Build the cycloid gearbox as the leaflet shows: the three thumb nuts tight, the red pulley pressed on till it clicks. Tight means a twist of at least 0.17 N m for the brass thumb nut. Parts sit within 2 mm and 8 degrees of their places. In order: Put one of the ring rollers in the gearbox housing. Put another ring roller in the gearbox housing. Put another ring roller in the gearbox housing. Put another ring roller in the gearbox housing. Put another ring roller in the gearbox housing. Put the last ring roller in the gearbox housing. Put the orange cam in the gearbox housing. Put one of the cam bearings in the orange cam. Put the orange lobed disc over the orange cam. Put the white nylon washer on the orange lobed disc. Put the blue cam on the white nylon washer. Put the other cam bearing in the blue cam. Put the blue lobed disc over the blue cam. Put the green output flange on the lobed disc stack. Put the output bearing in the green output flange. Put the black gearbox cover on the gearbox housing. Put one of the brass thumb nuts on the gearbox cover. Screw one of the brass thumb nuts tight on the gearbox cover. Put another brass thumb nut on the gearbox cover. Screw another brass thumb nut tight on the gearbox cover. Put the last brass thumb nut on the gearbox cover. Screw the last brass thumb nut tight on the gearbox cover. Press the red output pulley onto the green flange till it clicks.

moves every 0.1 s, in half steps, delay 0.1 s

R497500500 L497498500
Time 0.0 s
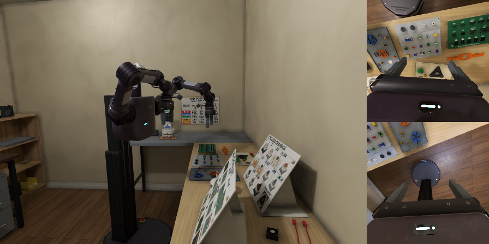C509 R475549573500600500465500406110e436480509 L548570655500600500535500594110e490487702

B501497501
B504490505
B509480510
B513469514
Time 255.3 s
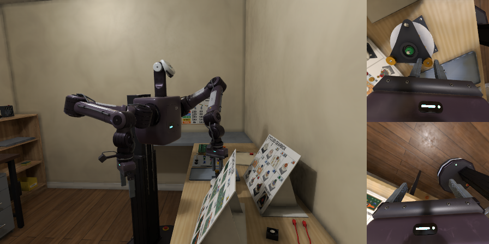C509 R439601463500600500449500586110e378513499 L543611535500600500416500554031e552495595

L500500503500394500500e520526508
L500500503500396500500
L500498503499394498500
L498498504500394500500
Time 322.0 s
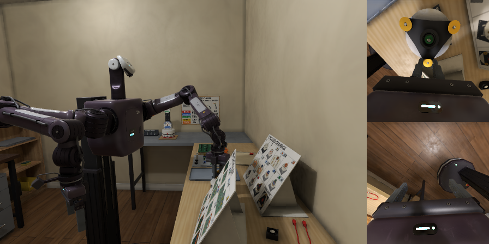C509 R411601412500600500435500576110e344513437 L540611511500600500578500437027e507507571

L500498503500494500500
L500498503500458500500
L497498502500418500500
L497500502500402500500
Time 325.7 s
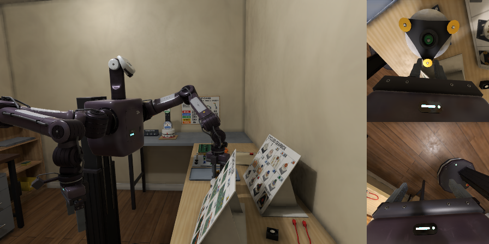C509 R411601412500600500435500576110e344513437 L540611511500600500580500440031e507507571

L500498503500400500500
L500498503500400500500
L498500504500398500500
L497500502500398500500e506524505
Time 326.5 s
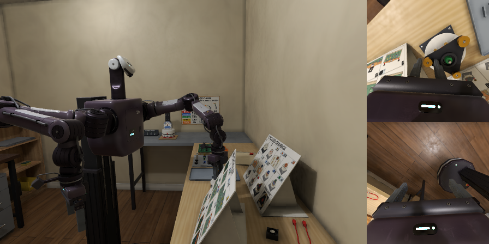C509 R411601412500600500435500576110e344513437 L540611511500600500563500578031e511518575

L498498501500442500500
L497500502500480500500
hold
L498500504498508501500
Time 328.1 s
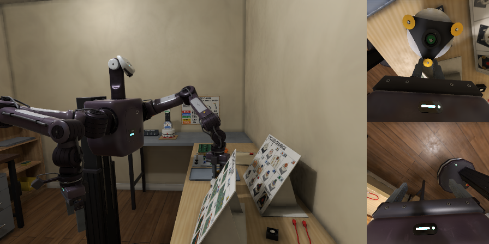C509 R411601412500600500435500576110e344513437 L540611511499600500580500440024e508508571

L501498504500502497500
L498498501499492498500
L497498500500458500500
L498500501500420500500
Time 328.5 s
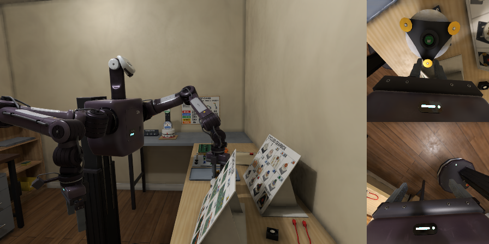C509 R411601412500600500435500576110e344513437 L540611511500600500582500442031e508508572

L498500501500402500500
L500498503500398500500
L498498504500398500500
L498498504500400500500e505522504
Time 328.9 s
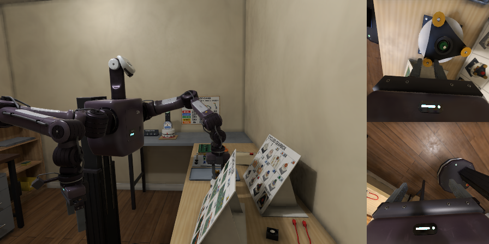C509 R411601412500600500435500576110e344513437 L540611511500600500599500512031e510514574

L500500503500400500500
L498500501498400501500e502510499
L498500501498398501500
L498498501500406500469e502512499
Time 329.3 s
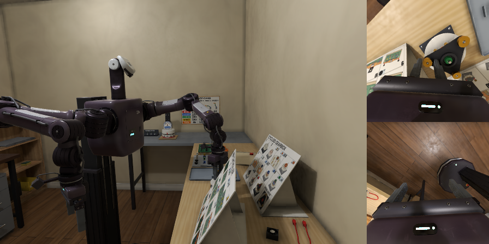C509 R411601412500600500435500576110e344513437 L540611511500600500563500578031e511518575

L498498504500442500500
hold
hold
L498500501500500500500
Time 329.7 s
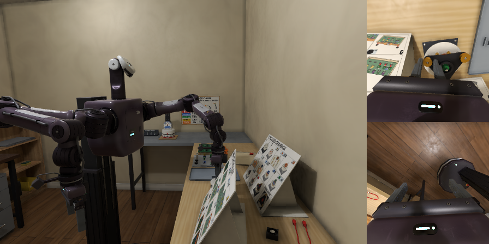C509 R411601412500600500435500576110e344513437 L540611511500600500532500595024e511520576

hold
L500500503500506500500
L500500503500542500500
L500500503500582500500
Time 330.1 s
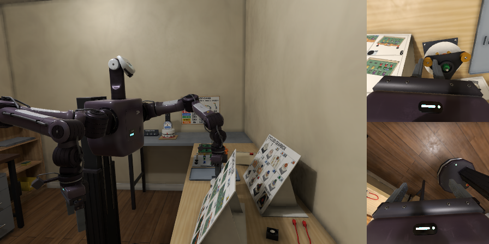C509 R411601412500600500435500576110e344513437 L540611511500600500537500593024e511520576

L500500503499598498500e495476489
L500500503499600498500
L500500503500602500500
L500500503502602499500
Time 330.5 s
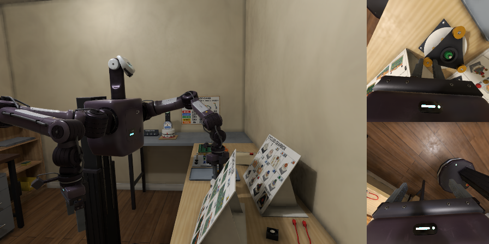C509 R411601412500600500435500576110e344513437 L540611511500600499594501534024e510514574

L500500503500600497500e490472485
L500500503499600498500
L500500503499602498500
L501500504500594497514e496492491
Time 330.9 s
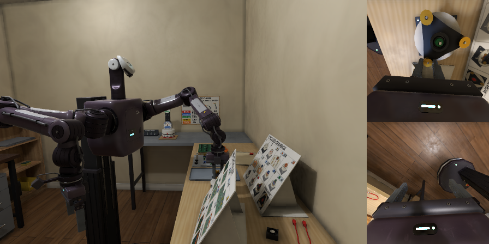C509 R411601412500600500435500576110e344513437 L540611511500600499595500468024e508510572

L501500504500558497507
hold
L501500504500502500500
hold
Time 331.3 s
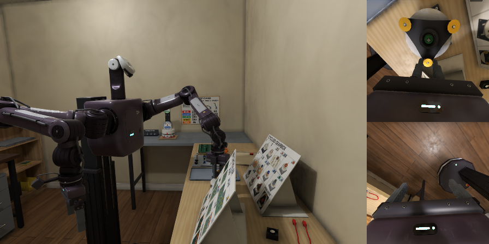C509 R411601412500600500435500576110e344513437 L540611511500600500577500437027e508508571

L498498501
hold
hold
L498498501499492498500
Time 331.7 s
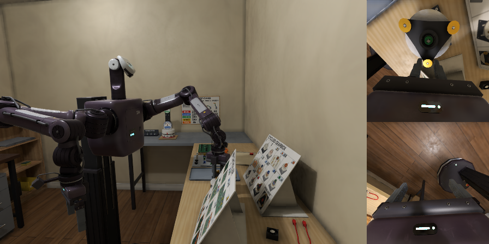C509 R411601412500600500435500576110e344513437 L540611511500600500578500437031e508508571

L498498501500458500500
L498500504500420500500
L500500503500402500500
L500500503500398500500e508524504
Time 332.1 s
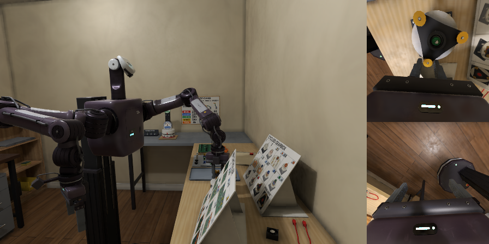C509 R411601412500600500435500576110e344513437 L540611511500600500596500474031e509511573

L498498501500398500500
L498498501500400500500
L498500504498400501500
L498500504498400501500e502512503
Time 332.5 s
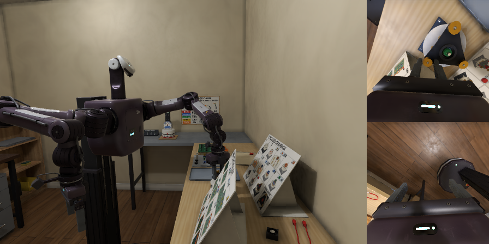C509 R411601412500600500435500576110e344513437 L540611511500600500587500549031e510516574

L500498503500400500500e499502496
L498498501500406500469
L497498500500442500500
L498500504500480500500
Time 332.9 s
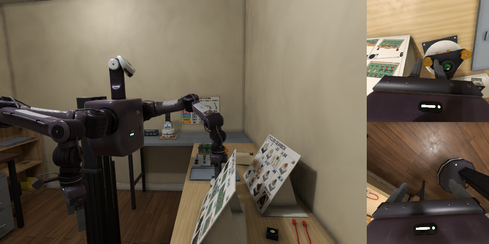C509 R411601412500600500435500576110e344513437 L540611511500600500535500594031e511519576

hold
hold
L500498503
L500498503500508500500
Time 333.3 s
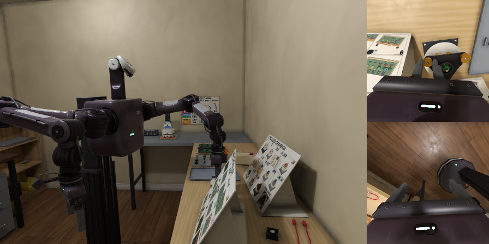C509 R411601412500600500435500576110e344513437 L540611511500600500531500595024e511520576

L500498503500542500500e497488492
L500498503500580500500
L500498503500598500500
L500498503499602498500e494474487
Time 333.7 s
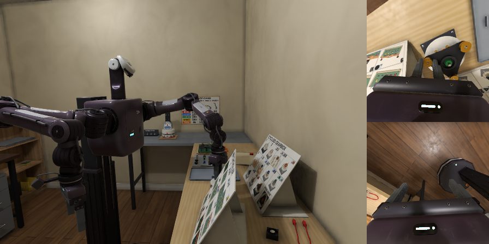C509 R411601412500600500435500576110e344513437 L540611511500600500567500574024e511518575

L500498503499602498500
L500498503500600500500
L500498503502600499500e489472481
L500498503500602497514
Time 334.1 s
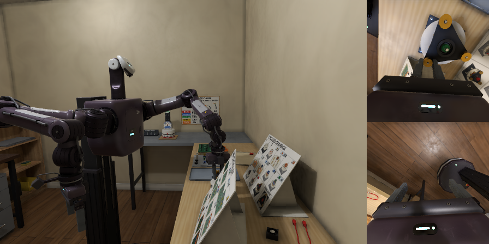C509 R411601412500600500435500576110e344513437 L540611511500600500600501506024e509513573

L500498503499602498507e494486492
L500498503500594500500
L500498503500558500500
hold
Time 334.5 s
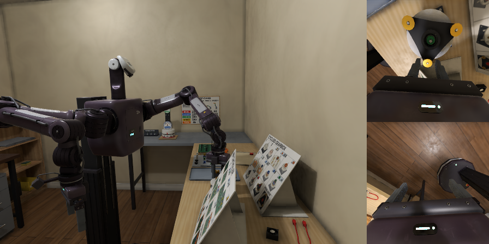C509 R411601412500600500435500576110e344513437 L540611511499600500580500440038e508508571

L497498502499502498500
hold
hold
L500500503500500500500
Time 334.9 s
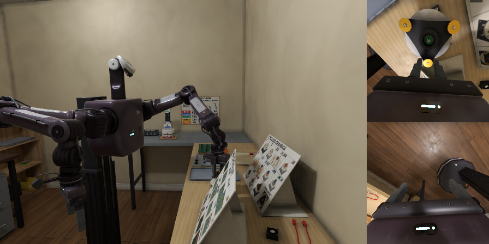C509 R411601412500600500435500576110e344513437 L540611511500600499578500437031e507507571

hold
L498498501
L498498501
L498498501500492500500
L500498503500458500500
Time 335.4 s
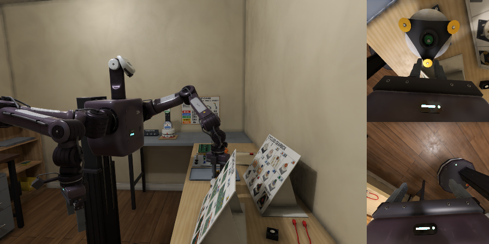C509 R411601412500600500435500576110e344513437 L540611511500600500578500437031e507507571

L500498503500420500500
L498500504500402500500
L500500503500398500500
L500500503500398500500e506524505
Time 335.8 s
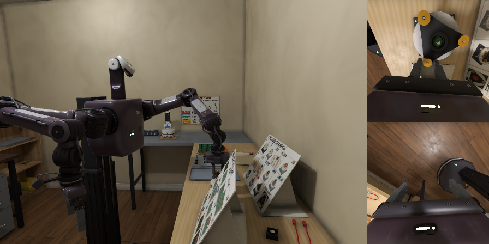C509 R411601412500600500435500576110e344513437 L540611511500600500599500483031e509512573

L497500502500400500500
L497498502500400500500
L500498503500400500500e504518502
L500500503498398501500e500504497
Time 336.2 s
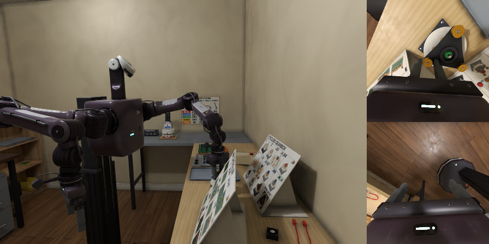C509 R411601412500600500435500576110e344513437 L540611511500600500582500557031e511518575

L498500501498406501469
L497498502500442500500
hold
hold
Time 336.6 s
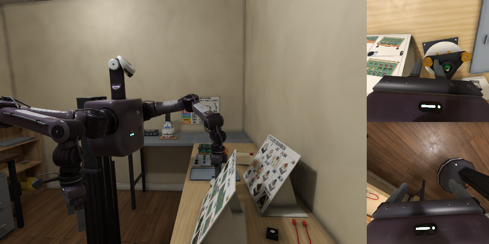C509 R411601412500600500435500576110e344513437 L540611511500600500532500595031e511520576

hold
hold
L500500503500508500500
L500500503500542500500
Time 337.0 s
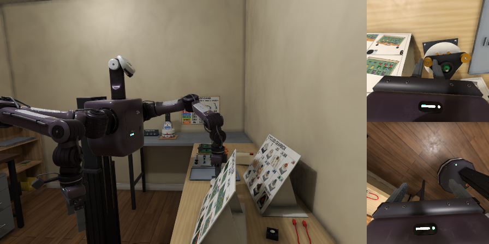C509 R411601412500600500435500576110e344513437 L540611511500600500532500595024e511520576

L500500503500580500500e495478489
L500500503500598500500
L500500503500602500500
L500500503499600498500
